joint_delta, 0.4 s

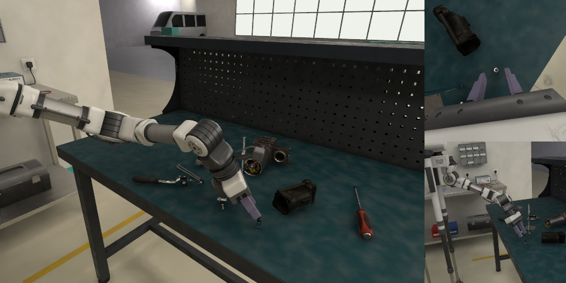R joints 15 62 74 88 144 81 -50, 619 -558 63, 36 -38 -85, -71 -70 1, 40. Torso joints 674. Camera 124 -827 478, 72 58 -40, 63 -78 1

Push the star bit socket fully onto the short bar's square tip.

R530510492446484500505500
